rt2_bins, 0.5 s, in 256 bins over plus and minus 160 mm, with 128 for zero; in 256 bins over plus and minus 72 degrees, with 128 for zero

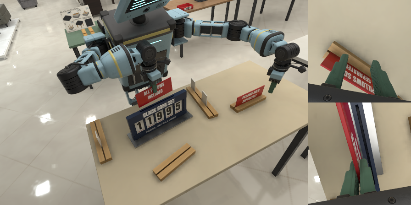R 376 -84 256, 0 5 -100, 100 8 1, 4. L 583 497 144, 0 0 -100, 42 -91 0, 40. Base. Camera 1041 -327 811, -70 25 -67, 43 90 -12

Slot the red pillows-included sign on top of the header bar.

0 141 130 119 129 129 128 255 128 128 128 128 128 128 162 128 128 128
